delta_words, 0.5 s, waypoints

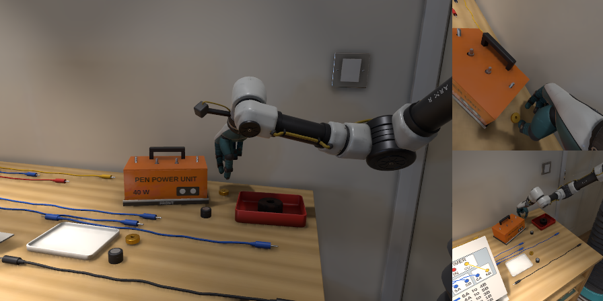R 2 254 826, 0 100 0, -33 0 95, 15, tips 15 25 124, 16 68 125, 6 43 74, -10 41 66, -22 39 59. Base. Camera 1138, 1 23 97, 100 -3 0

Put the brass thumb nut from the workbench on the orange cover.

R down 3 open 3t500498501i500502501m500500501r500499500l500500499 B500500500
